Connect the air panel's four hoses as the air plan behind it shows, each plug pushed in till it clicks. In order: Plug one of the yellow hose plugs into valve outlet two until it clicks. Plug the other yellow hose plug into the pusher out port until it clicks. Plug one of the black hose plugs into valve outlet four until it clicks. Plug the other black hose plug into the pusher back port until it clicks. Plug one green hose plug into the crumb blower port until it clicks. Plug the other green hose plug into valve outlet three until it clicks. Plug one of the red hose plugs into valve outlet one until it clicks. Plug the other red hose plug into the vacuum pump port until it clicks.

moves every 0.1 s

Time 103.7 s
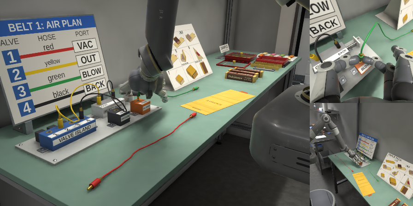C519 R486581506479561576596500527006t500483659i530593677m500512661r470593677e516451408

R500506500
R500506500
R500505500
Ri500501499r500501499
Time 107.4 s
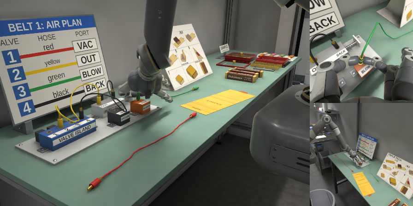C519 R485583508480565573596500527007t500483656i530614666m500513658r470613666e516453411

R500509500i500492505r500492505
R501511500i500492505r500492505
R501513499i500492505r500495503
R501514499i500492505r500494503
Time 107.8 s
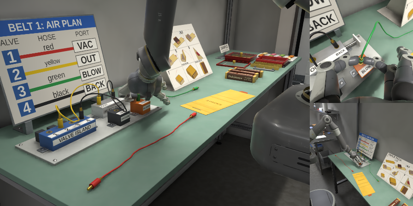C519 R485585508479565573596500527007t500483656i530605672m500513658r470605672e516454412

R501511500i500492504m500471480
hold
R501511499m500471481r500495502
Ri500496501r500495502
hold
Rr500497501
hold
R501508500
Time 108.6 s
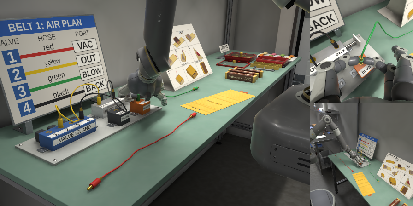C519 R485585508480565573596500527007t500483656i530594676m500513658r470595676e516454412

R501505499
R501502500
R501500500
R501499500
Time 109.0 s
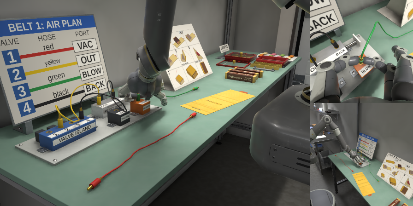C519 R485584508480566573596500527007t500483656i530594676m500513658r470595676e516454411

R501499500
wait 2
Rt500510495m500484491
R501501500t500500499m500499500
Rt500498500m500501500
Rt500497500m500502500
